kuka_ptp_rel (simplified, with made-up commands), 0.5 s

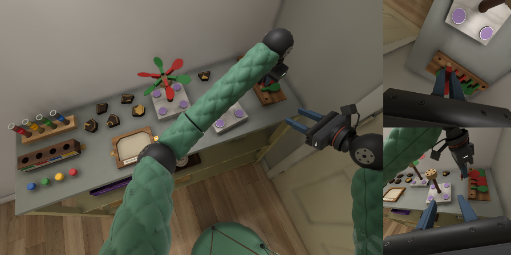R joints -14 6 -2 137 33 -66 154, 571 -140 1102, 72 52 -47, 58 -81 0, 47. L joints 40 9 -50 90 36 -100 3, 771 -100 1020, 10 -11 -99, 76 65 0, 10. Torso joints 945. Base. Camera 280 160 1696, 41 4 -91, -2 -100 -5

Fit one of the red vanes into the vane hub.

R: PTP_REL {A1 0.04, A2 0.04, A3 0.06, A4 -0.06, A5 0.10, A6 0.01, A7 -0.01}
L: PTP_REL {A1 -5.28, A2 4.82, A3 9.69, A4 13.08, A5 -8.38, A6 -6.52, A7 25.77}
L: GRIP(0.0)
